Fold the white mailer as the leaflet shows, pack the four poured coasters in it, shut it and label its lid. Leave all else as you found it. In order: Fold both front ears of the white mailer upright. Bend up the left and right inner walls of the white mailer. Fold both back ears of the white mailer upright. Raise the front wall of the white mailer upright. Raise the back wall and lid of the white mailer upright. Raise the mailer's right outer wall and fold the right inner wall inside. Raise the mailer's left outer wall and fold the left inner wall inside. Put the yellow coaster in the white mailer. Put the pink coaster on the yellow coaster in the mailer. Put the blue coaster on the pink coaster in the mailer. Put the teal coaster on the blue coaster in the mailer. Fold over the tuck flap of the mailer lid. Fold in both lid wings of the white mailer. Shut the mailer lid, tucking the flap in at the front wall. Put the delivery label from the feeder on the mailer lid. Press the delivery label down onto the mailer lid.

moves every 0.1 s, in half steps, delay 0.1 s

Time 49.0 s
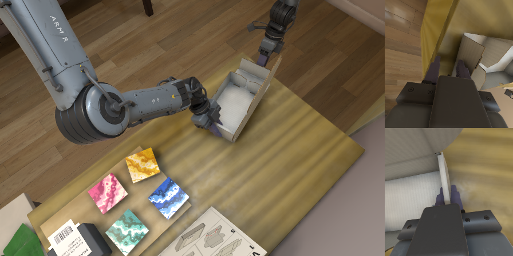C566 R515698330549581468445500416013e450590295 L558697399483595472448467421041e550587477

L501524503537500477500
L497514496525500482500
L496500491508500493500
L494486495495500502500
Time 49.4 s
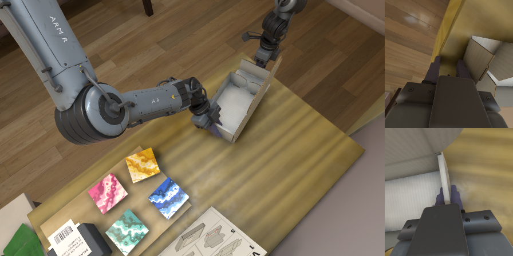C566 R515698330549581468445500417013e450590295 L558701399496600491445490417040e550590468

L495474493483500507500
L492466489475498509500
L489460483468498510500e500480556
L481458472463498510500e495482556
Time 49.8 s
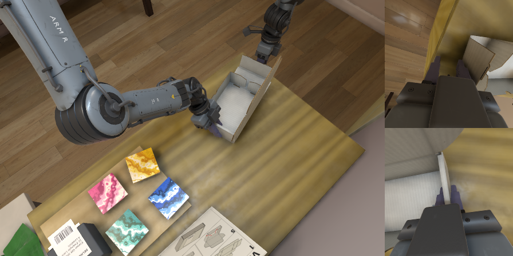C566 R515698330549581468445500416013e450590295 L557695398491597478447476419040e550589474

L476462465461496509500
L470468457461492509500
L469476452462492507500
L466480448462492507500
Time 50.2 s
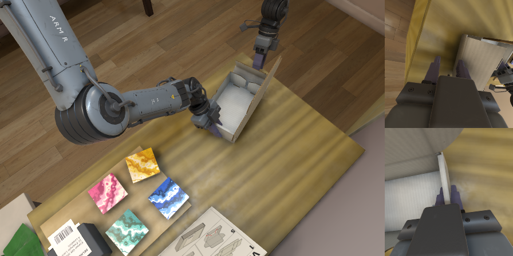C566 R515698330549581468445500416013e450590295 L551687389486586451452451427041e548587485

L468484449467492507500
L470486457474494507500
L477488466484496505500
L482492475498498499500
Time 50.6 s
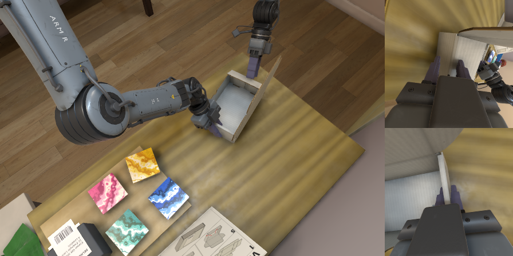C566 R515698330549581468445500416013e450590295 L545684379485572433459434438041e543591488

L484498478508498493500
L490500488507500495500
hold
hold
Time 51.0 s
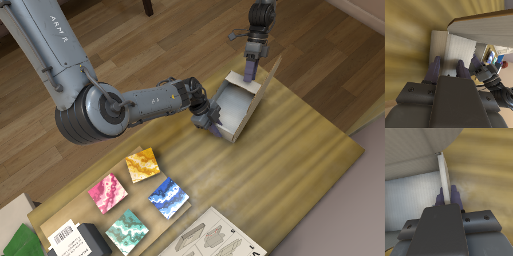C566 R515698330549581468445500416013e450590295 L542683375488574434457436436041e542592486

hold
L496512495520498483500e509502478
L496520491540494467500
L498522490542492459500
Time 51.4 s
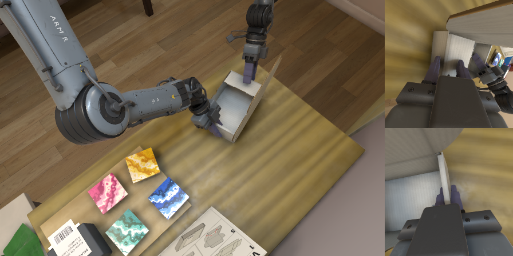C566 R515698330549581468445500416013e450590295 L542684375492579439455442432041e543592484

L500524496536494458500
L502528496527494458500
L505530498518494457500e493520453
L505534503512496459500e499512454
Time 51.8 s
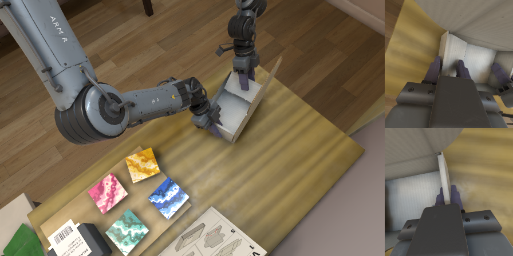C566 R515698330549581468445500417013e450590295 L542689373525589463446481418041e542597474

L510532507508496463497e502508454
L511528513502498470500
L514524516500500478500
R498506499 L515514519500500487500
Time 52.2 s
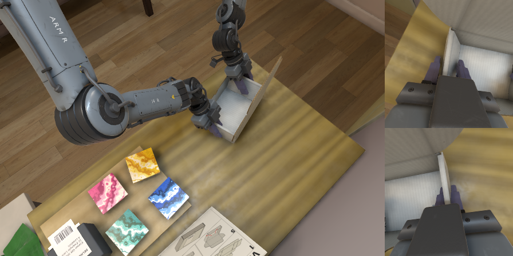C566 R515698330549581468445500417013e450590295 L544695375547582467445498417041e542599464

R494506495 L512502515500500496460
R493506492 L512502515
hold
R493506492495500497500
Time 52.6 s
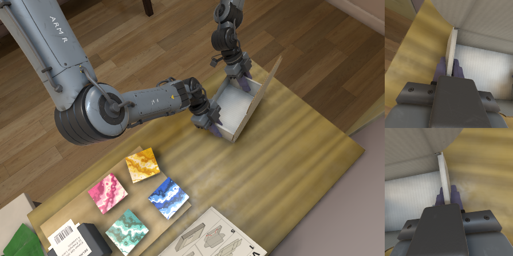C566 R515698330549581468445501417013e450590295 L545695376548580464444496417015e543598464

hold
hold
L510510512506498497497
L510516512
L510522512
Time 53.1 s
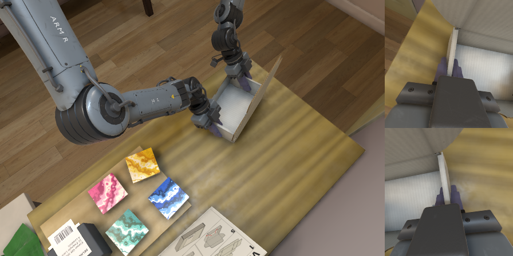C566 R515698330549581468445500417013e450590295 L545696376548580465445497417014e543599464

R493506492 L509528514505498496508
L509532514
L509536514504500497508
L508540515
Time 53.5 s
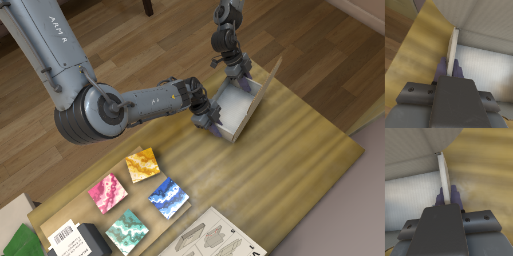C566 R515698330548582468445500417013e449591295 L545696376549580466445498416016e542599463

L508538515504500497508
L508536515
hold
hold
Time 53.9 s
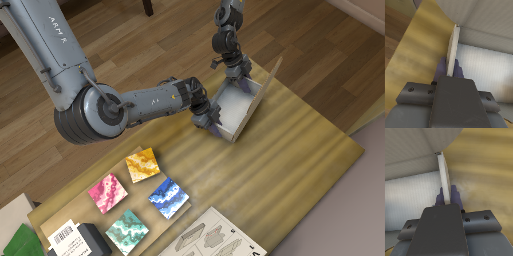C566 R515699330548582468444500417013e449591295 L545698376548581466445498416017e541600463

hold
L508508515502500492510
L510492516502500492505e512490499
L508492511
